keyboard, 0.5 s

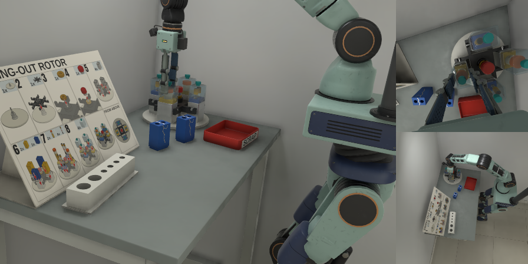R -71 329 1379, 0 100 0, 40 0 92, 42. Base. Camera 468, 3 33 94, 100 -9 0

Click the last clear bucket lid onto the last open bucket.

> z10
